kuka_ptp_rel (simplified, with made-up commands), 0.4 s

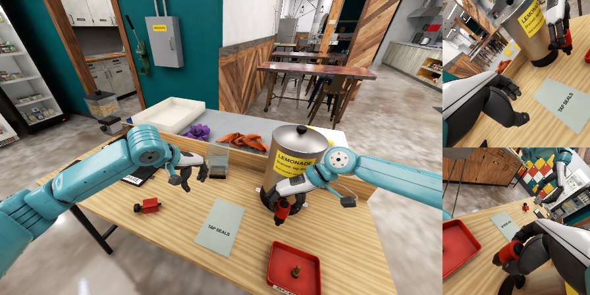R joints 89 34 -98 80 119 -53 -59, 508 -101 942, 0 1 -100, -3 100 1, 45, tips 15 17 125, 24 77 125, 7 77 125. L joints 55 46 -45 119 51 -81 30, 488 182 1009, 0 1 -100, -90 43 0, 40, tips 15 -19 124, 24 -74 125, 7 -74 125. Torso joints 336. Base. Camera 145 19 1409, 80 18 -58, 22 -98 0

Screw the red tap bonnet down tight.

R: PTP_REL {A1 0.32, A2 -0.29, A3 -0.40, A4 0.01, A5 -0.36, A6 0.28, A7 0.83}
R: GRIP(40.8)
R: SET_thumb({thumb_x 0.0, thumb_y 3.9, thumb_z 0.0})
R: SET_index({index_x 0.0, index_y -3.1, index_z 0.0})
R: SET_middle({middle_x 0.0, middle_y -2.9, middle_z 0.0})
L: PTP_REL {A1 0.00, A2 -0.01, A3 0.00, A4 -0.10, A5 0.02, A6 0.06, A7 -0.07}
L: GRIP(40.4)
